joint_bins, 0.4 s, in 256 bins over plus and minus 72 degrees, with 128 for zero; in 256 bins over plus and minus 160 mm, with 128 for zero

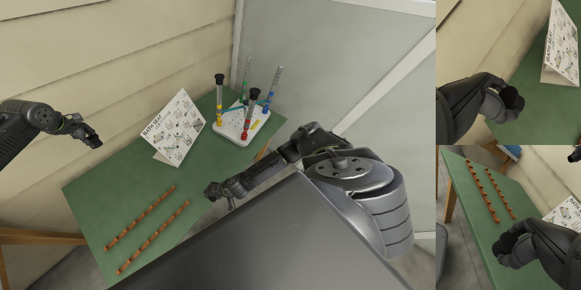R joints 41 50 -109 113 -10 -36 67, 293 -110 113, 0 0 -100, 67 74 0, 28, tips 13 19 104, 20 59 105, 5 60 105, -8 36 47, -19 35 43. L joints 79 38 -82 70 73 -68 31, 638 224 375, -27 -4 -96, -96 6 27, 29, tips 13 -19 104, 20 -61 105, 5 -60 105, -9 -36 47, -18 -35 42. Torso joints 832. Base. Camera 117 -35 831, 49 -28 -82, -49 -87 0

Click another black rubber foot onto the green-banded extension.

128 128 128 128 128 128 128 43 128 128 128 128 128 128 128 128 128 128 128 128 128 128 128 129 126 129 125 129 126 126 43 128 128 128 128 128 128 128 128 128 128 128 128 128 128 128 128 128 128 128
